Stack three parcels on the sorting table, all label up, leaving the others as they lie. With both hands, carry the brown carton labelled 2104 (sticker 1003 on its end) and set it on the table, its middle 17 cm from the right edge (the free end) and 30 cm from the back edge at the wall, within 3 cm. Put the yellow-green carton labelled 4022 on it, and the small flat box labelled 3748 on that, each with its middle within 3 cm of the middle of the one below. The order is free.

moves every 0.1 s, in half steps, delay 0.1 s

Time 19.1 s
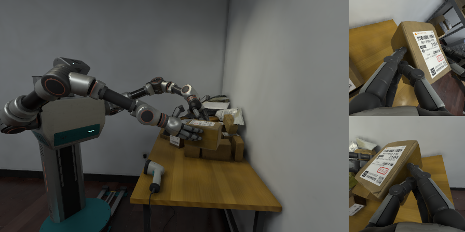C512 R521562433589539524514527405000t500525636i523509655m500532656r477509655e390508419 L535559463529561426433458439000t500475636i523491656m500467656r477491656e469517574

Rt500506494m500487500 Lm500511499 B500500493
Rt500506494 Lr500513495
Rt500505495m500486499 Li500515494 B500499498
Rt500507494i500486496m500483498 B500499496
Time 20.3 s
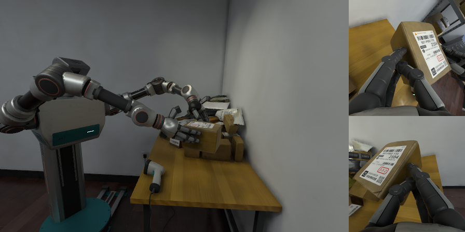C512 R519562427590539521511527404000t500525636i523509656m500533656r477509656e387508417 L534559457526561425431458441000t500475636i523491655m500467656r477491655e471517569

Rt500506495i500487496 Li500517495r500515496
Rt500508494i500486496 Li500517495
Rt500508494 Li500517495r500515496
Rt500509492m500486498 Li500516495r500513497
Rt500507494m500486498 Li500515496
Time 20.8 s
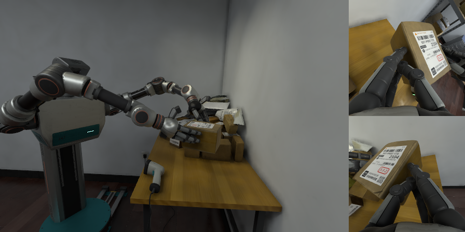C512 R518562427590539521511527404000t500525636i523510656m500533656r477510656e387508417 L534559457526561425431458441000t500475636i523491655m500467656r477491656e471517569

R505502516t500507495 L491502487r500512497
R505516516t500506495i500486495 L492516491t500495496m500511499
R504534517m500486499 L494534494i500515496r500513496
R505552518t500506494 L496554498r500514496
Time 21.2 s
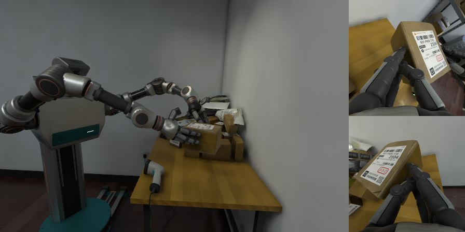C512 R518566427590539521511527404000t500526636i523508655m500533656r477508655e388510418 L534563457526561425431458441000t500475636i523490656m500467656r477490656e471519570

R507568522 L496568500i500515496r500513496
R508582523m500486500 L496582500i500516495r500512497
R507588522i500488496 L496590500i500515495
R506586520m500485499r500486495 L494586499t500495495r500511496
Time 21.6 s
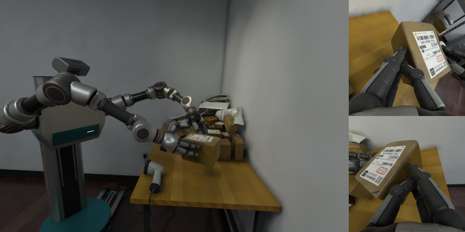C512 R519583429590539521511527404000t500525636i523507655m500534656r477507655e393518420 L534580460526561425431458441000t500475636i523491656m500467656r477490656e474529572

R505578518i500488496 L493576497m500511500r500514495
R502564515t500509492m500485498r500487495 L492564495i500514495r500512496
R503552512t500507494r500488496 L493552493i500514495r500513495
R503540512t500507495 L492540491t500494495m500511499r500512496
